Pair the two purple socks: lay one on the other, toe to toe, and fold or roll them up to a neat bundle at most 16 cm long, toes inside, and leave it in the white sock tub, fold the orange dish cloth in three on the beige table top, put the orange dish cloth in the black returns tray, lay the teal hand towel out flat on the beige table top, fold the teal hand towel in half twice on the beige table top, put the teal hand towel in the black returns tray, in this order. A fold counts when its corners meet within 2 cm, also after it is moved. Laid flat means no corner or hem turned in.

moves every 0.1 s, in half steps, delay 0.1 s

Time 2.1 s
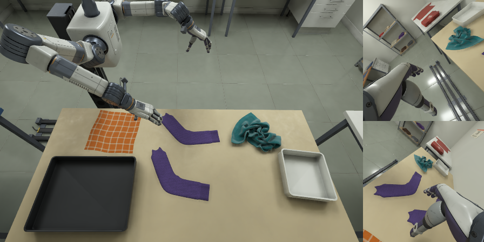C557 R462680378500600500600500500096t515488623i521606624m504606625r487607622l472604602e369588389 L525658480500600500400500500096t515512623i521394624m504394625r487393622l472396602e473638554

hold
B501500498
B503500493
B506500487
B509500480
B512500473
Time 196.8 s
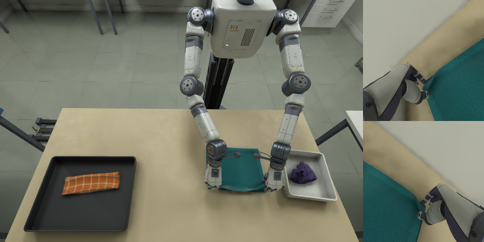C557 R545733316500600500496500400010t515529625i515565626m506544572r490541564l479539559e515664415 L609732313500600500504500600010t515471624i515435626m507457574r490460566l479461559e638652409

Rm500500502r500499501
Rr500499501
Rt500497500i500502500 Lt500503500i500497500
hold
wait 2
R499496498t500498500i500502500 L502496499t500502500i500498500
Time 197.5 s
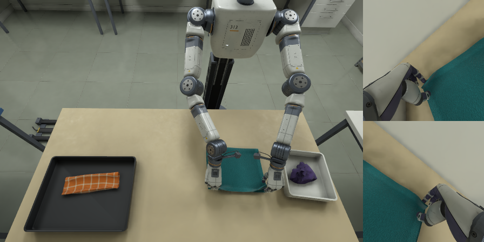C557 R545733316500600500496500400014t515526625i515567626m506544574r490540566l479539559e515664415 L609732313500600500504500600014t515474624i515433626m506457574r490460566l479461559e637652409

R494478489 L505478490
R488456479t500498500i500503500 L510456480t500503500i500497500
R488446477500492500500 L506446487500496500500t500502500
R494454483500482500500 L503454508500490500500e546460492
R504474494500472500500 L493474534500486500500
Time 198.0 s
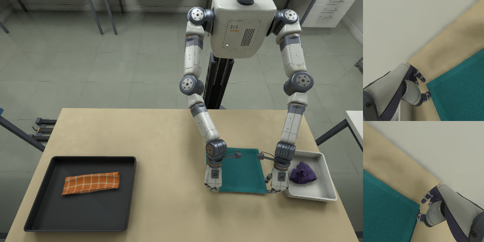C557 R543725312500600500498500400018t514524624i515570626m506544574r490540566l479539559e514660413 L611725310500600500503500600018t515476624i516430626m506457574r490460566l479461559e639649408

R512492504500464500500 L485494554500482500500
R517504511500462500500 L479504562500482500500
R517504511498462501500 L479504560500482500500
R515506512498462501500 L477506563500480500500
R515504512499462498500 L477504563500480500500e518494502
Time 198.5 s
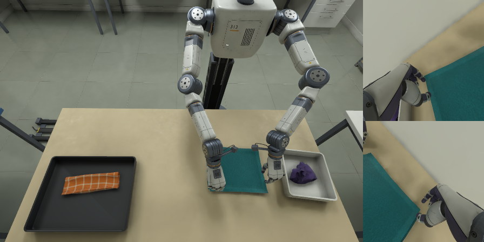C557 R546722313500600499528499404018t514524624i515570626m506544574r490540566l479539559e512660413 L607722323500600499488501599019t515477624i516430626m506457574r490460566l479461559e653642408

R517504511499462498500 L479504562500480500500e513492502
R517504511498462501500 L479504562500482500500
R517504511496462501500 L479504560500482500500
R517504511492462501500 L479504560503482501500
R515504512490464501500 L479504560502482499500
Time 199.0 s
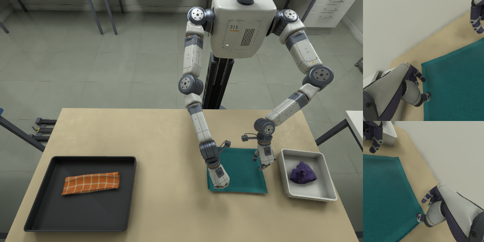C557 R550723316500600498559498419018t514524624i515570626m506544574r490540566l479539559e514659413 L602723339501600498471502596019t515477624i516430626m506457574r490460566l479461559e657642409

R513506514489464504500 L479506560500482500500e494508500
R515504512489464504500 L478506558500482500500e491506499
R514504510488466502500 L483504555500484500500e491506499
R509502507492480501500 L490502533502490499500
L496502512
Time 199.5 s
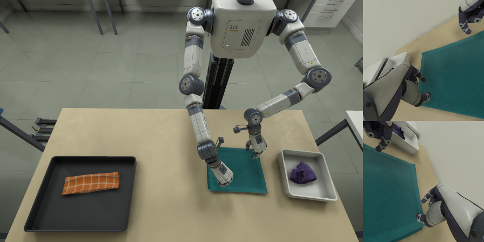C557 R554724318501599487582492443018t514524624i515570626m506544574r490540566l479539559e515661413 L596724355500600498456502590019t515477624i516430626m506457574r490460566l479461559e656644409

hold
L500500500500500500500
hold
hold
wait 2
R501498502
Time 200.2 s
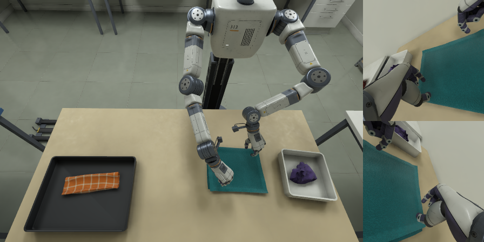C557 R554725319501599486583492445018t514524624i515570626m506544574r490540566l479539559e514661414 L596724357501600498454502589019t515477624i516430626m506457574r490460566l479461559e655644409

hold
hold
hold
R497504503504512501500 L506504492500502500500
R496508506508526499500 L511508483500506500500
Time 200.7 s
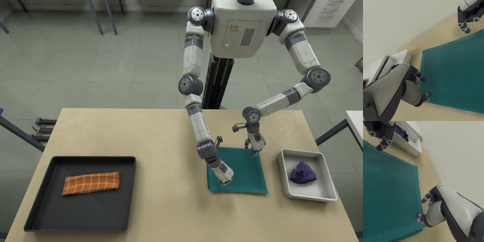C557 R554724319501599486583492445018t514524624i515570626m506544574r490540566l479539559e513662414 L596724356501600498455502589019t515477624i516430626m506457574r490460566l479461559e655644409

R493510509510532499500e472514510 L516512478500506500500
R493510509509534497500e474510509 L516512478500506500500
R493514509509534497500e481512511 L516512480500506500500
R493516509509532497500 L515514482500506500500
R494524508508526497500 L512526485500506500500
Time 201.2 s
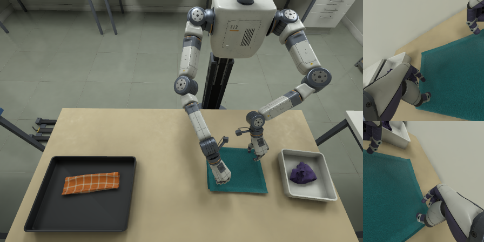C557 R552727322500600495563497422018t514524624i515570626m506544574r490540566l479539559e508665417 L600727351501600499459502591019t515477624i516430626m506457574r490460566l479461559e657645410

R496534506506518498500 L506536487
R499542503504510499500 L502542493
R499540503500506500500 L501538497500504500500
R495526523500516500500 L507526495500516500500e505504502
R492510545500528500500 L509510490498528501500e520490504
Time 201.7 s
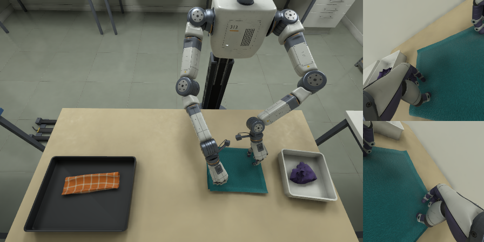C557 R552736323501600498552498415018t514525624i515570626m506544574r490540566l479539559e510668418 L601736348501600499464501593019t515477624i515430625m506457574r490460566l479461559e655650411

R489508561500536500500t501498500i500500499 L513508489500536500500i499499500e527488505
R490508563500540500500 L514508485500540500500t499499500i499498500e527488505
R491508560502540499500 L514508485500540500500
R494508561503542501500t502497501i500499500 L512508485500540500500
R499508564503542501500t502496501 L507508485500540500500i500497500
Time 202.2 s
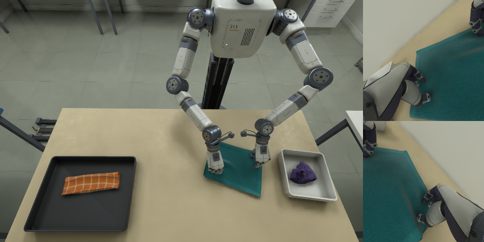C557 R549736338501600498521498402017t514525624i515571625m506544574r490540566l479539559e497678429 L603736345500600498496502600019t516477624i515431625m506457574r490460566l479461559e661646412

R501506563500540500500t501501500i500498500e490534539 L503508484500540500500t498499500
R502506561500540500500t501507499i501493499m500500498r500500498l500501498 L500508483500542500500i500497501
R505508562503540501500t500507499i501493499m500500497r500500497l501500497 L499508484500542500500e492480490
R508506561503542501500m500500497l501501497 L495508485500540500500t500494499i501505499m500500499r500500499
R510506560503540501500t500499501i500498500m500500497r500500497l501501498 L492508488500540500500t501489498i501510498m500500497r500500497l500500498e478482486
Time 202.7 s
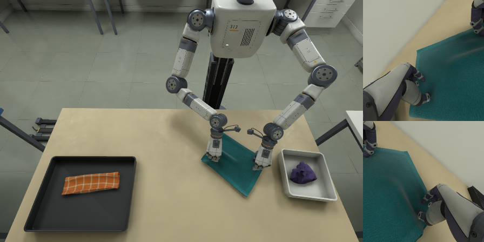C557 R550736355500600498485498401007t516533623i516566625m506544572r490540563l479539557e496687440 L603736342499600498532502595019t515477624i515430625m506457574r490460566l479461559e663642411

R513506555503536501500i499500500m500500497l500501498 L490508489500538500500t501490498m500500497l501500497e480490490
R513504550502534499500r499501498l500500499 L488508489500534500500t500495500i500503500m500500497r500500497e481496494
R514506546502532499500t500497501m500499500r499501500l500500501 L486506490500530500500t500500501i500499501m500500497r500500497l501499497e483512495
R515506543503530501500m500500502r500500502 L484506491500530500500t500502501i499497501m500500497r500500497e496528508
R516506541503528501500i500500501l500499502 L485506493500530500500r500499498l500499499e503548514
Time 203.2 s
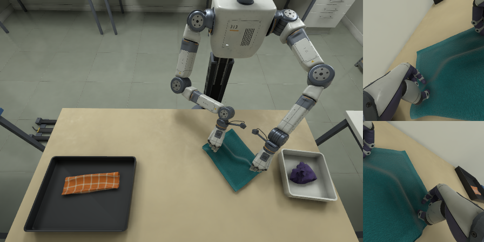C557 R554736368500600498455498411007t516533623i515566625m507544569r490541561l479540555e502693447 L600736339499600498559502580008t515470624i516438624m506457569r490460562l479461555e658639409

R520506544503532501500m500500502r500500502l500499502 L483506495501532502500m500500501r500499500l500500501
R523506549501538502500m500500502 L480508496501536502500r500500502
R529506551503540501500r500500501 L474508498501540502500i500498501m500500503l500500502
R530506551503540501500m500500502r500500501 L468506500500542500500r500500502l500500502
R530506549503540501500l501500501 L466508501500542500500m500500502
